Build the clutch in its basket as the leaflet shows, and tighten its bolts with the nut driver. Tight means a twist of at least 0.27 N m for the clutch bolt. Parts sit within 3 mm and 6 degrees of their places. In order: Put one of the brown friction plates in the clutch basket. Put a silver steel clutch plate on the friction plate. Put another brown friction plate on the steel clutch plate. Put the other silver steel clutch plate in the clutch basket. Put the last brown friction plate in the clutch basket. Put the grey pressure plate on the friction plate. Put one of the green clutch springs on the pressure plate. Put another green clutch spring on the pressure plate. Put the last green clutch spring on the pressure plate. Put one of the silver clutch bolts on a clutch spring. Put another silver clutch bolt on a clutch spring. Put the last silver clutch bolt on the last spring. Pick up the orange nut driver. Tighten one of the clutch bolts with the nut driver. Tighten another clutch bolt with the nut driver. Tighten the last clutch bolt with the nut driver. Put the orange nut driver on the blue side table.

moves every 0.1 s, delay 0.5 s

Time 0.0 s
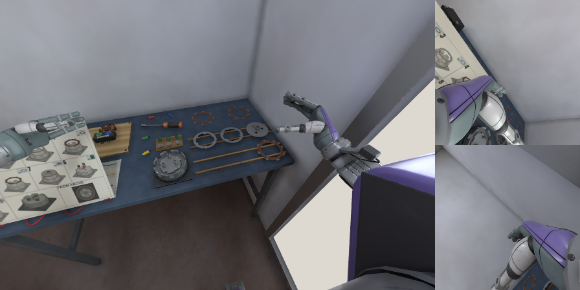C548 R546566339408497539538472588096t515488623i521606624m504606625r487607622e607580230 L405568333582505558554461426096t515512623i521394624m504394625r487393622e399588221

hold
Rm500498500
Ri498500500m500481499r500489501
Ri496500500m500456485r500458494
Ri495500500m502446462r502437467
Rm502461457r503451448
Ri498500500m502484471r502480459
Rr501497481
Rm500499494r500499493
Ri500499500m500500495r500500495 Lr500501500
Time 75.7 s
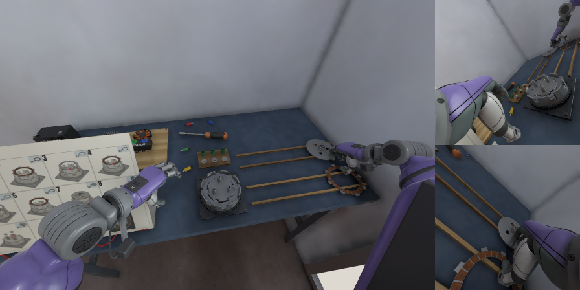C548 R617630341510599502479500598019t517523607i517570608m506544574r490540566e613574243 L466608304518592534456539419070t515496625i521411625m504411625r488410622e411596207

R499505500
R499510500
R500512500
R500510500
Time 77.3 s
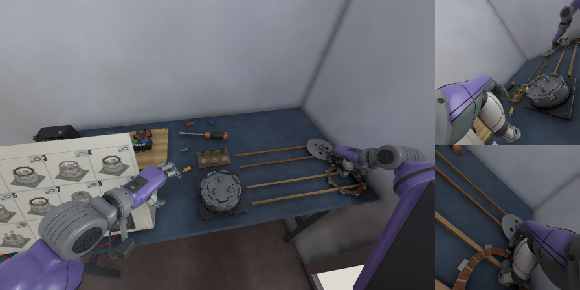C548 R617634341510599503480500598015t517526607i517568608m506544574r490540566e612576243 L466608304518592534456539419070t515496625i521411625m504411625r488410622e411596207

Rt500503500i501495500
Rt500504500i501495500
Rt500500499i500498499
Rt500503498i500496497m500500498r500500499
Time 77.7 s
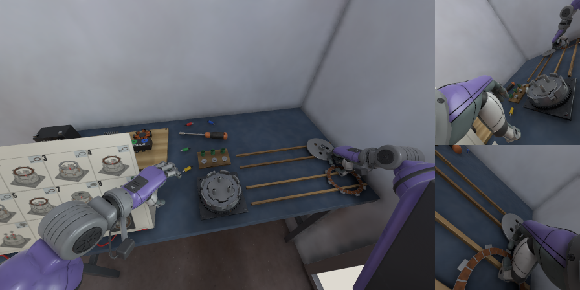C548 R617634341510599502480500598009t517529607i518563608m506544574r490540566e612576243 L466608304518592534456539419070t515496625i521411625m504411625r488410622e411596207

Rt501505497i501495496m500500497r500500497
Rm500500497
Rm500500497r500500497
Rm500500497r500500497
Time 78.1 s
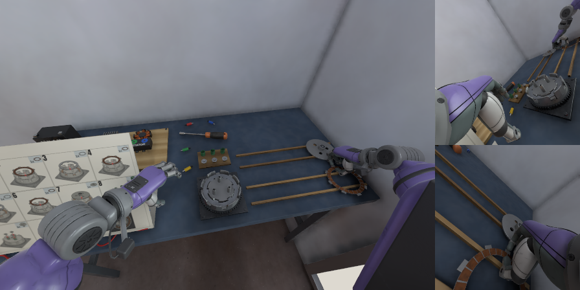C548 R617635340510599502480500598007t517530607i518560609m506544574r490540566e612576243 L466608304518592534456539419070t515496625i521411625m504411625r488410622e411596207

Rm500500497
Rm500500497r500500497
hold
R500496500m500500497r500501497
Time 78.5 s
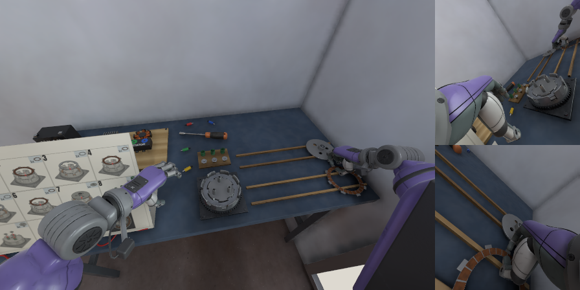C548 R617635340510599502480500598006t518531607i518560608m506544570r490540562e612576243 L466608304518592534456539419070t515496625i521411625m504411625r488410622e411596207

R500492500
R499489501
R498489500t499504497m500501498r500501499
R493487499500500501500
R488485498500500502500
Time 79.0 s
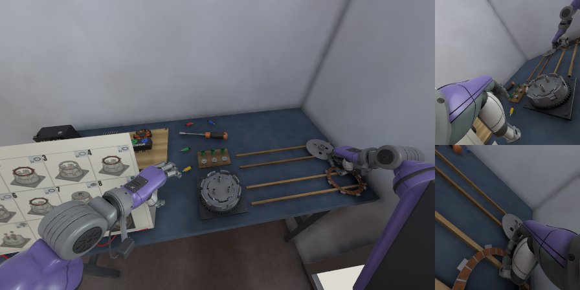C548 R617634340510599502480500598006t518531607i518561608m506544566r490540558e612575243 L466608304518592534456539419070t515496625i521411625m504411625r488410622e411596207

R480481497500500503500r500501499
R473479496501500504500
R470478495501500504500
R470478495501500504500
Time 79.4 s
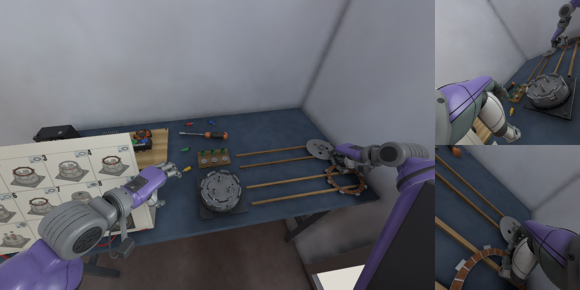C548 R616630340510599502480500598006t518531607i518560608m506545563r490542556e613574243 L466608304518592534456539419070t515496625i521411625m504411625r488410622e411596207

R470478495501500504500
R469481495501499505500
R466485495501497504500
R461489495500495502500
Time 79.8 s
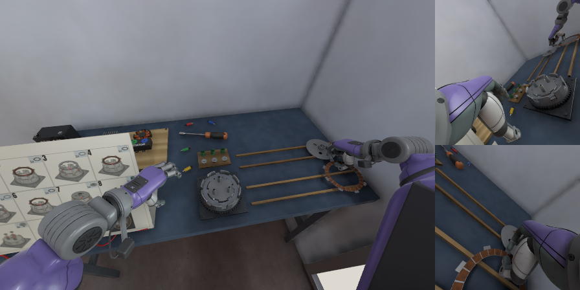C548 R607622339506600503480498598007t518531607i518560608m506545563r490543555e614574240 L466608304518592534456539419070t515496625i521411625m504411625r488410622e411596207

R455493494500492501500
R449496493500489500500
R447499492500488500500
R447500492499488501500
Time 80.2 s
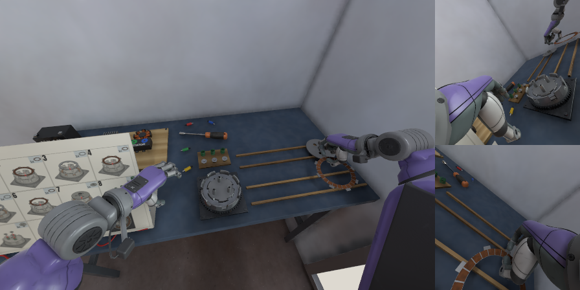C548 R594614337500600505479495598007t518531607i518560608m506545563r490543555e613575239 L466608304518592534456539419070t515496625i521411625m504411625r488410622e411596207

R445501492499488501500e493508518
R447500492500488500500
R447500492500488501500
R446500492500488501500
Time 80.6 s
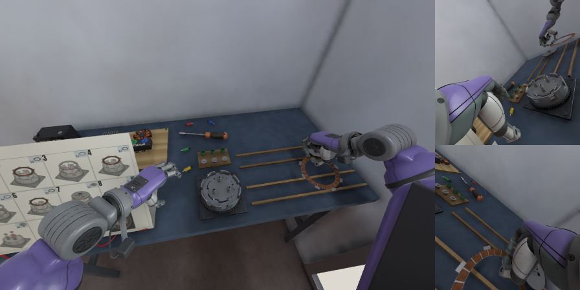C548 R575611334499600505467494594007t518531607i518560608m506545563r490543555e612575242 L466608304518592534456539419070t515496625i521411625m504411625r488410622e411596207

R447501493500489501500
R446500492500489500500
R446500492500488500500
R445500492500488501500
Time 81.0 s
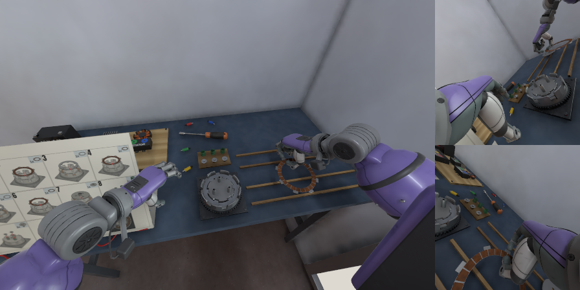C548 R553611331498600505452495588007t518531607i518560608m506545563r490543555e609579250 L466608304518592534456539419070t515496625i521411625m504411625r488410622e411596207

R446501492500488501500e464520522
R447501492500489500500e462518521
R447500492500488500500e461515521
R449499493500489500500
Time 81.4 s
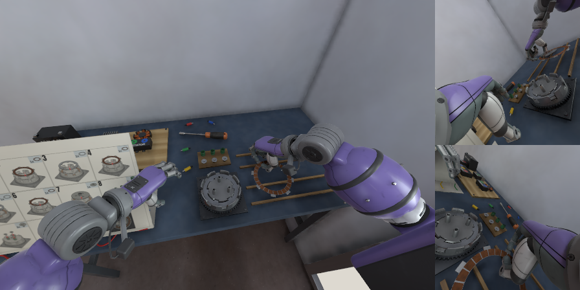C548 R531612328497600504439495579007t518531607i518560608m506545563r490543555e600585261 L466608304518592534456539419070t515496625i521411625m504411625r488410622e411596207

R459500494500491501500
R469500495500493501500
R485500497
R495500499
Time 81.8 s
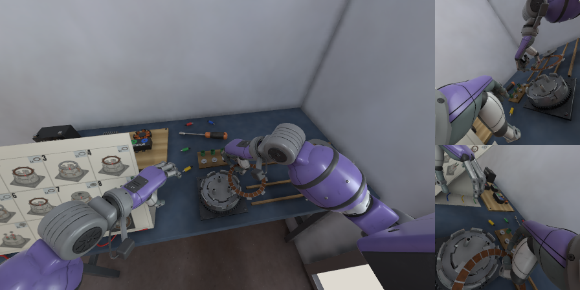C548 R508612325497600504426495567007t518531607i518560608m506545563r490543555e584593270 L466608304518592534456539419070t515496625i521411625m504411625r488410622e411596207

hold
hold
hold
R500509501498499498500
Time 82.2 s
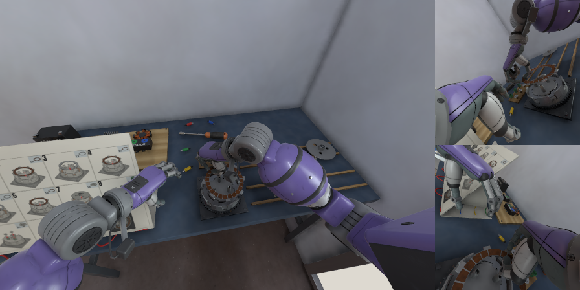C548 R492612322496600503419495558007t518531607i518560608m506545563r490543555e574595275 L466608304518592534456539419070t515496625i521411625m504411625r488410622e411596207

R499518501497499497500
R498519500
R499517500499500499500
R500515500499500499500
